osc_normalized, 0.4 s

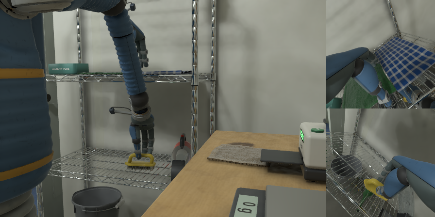R 771 -63 736, 0 0 -100, 92 39 0, 18, tips 27 54 197, 37 100 200, 7 97 199, -22 94 194. L 802 -25 1168, 0 0 -100, -100 0 0, 154, tips 26 17 196, 37 -167 199, 7 -168 200, -22 -169 194. Camera -446 -829 1145, 88 46 -13, 46 -89 -1

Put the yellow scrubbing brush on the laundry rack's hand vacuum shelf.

[0.001, 0.002, -0.106, 0.000, 0.000, 0.000, 0.95, 0.000, 0.000, 0.000, 0.000, 0.000, 0.000, 0.000, 0.000, 0.000, 0.000, 0.000, 0.000, 0.000, -0.001, 0.000, 0.000, 0.000, 0.000, -1.00, 0.000, 0.000, 0.000, 0.000, 0.000, 0.000, 0.000, 0.000, 0.000, 0.000, 0.000, 0.000]
